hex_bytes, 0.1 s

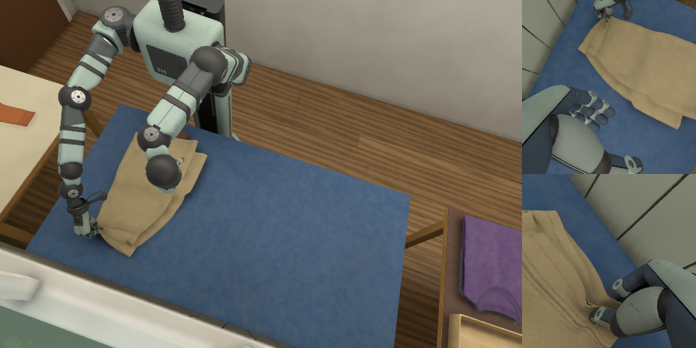R -516 1145 283, 15 99 5, -7 6 -100, 0, tips 12 32 104, 18 43 106, 3 43 106, -11 39 102. L -179 775 365, 25 64 73, 52 -72 46, 52, tips 13 -7 105, 18 -71 105, 3 -72 105, -10 -72 102. Base. Camera 1175, 7 91 42, 100 -7 0

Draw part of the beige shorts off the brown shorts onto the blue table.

800800800800800800FFF8008008008008008008008008008008008007FA7F18238047F98115CC7FF7F48008008128007FC80C8047FD8187F8800800800
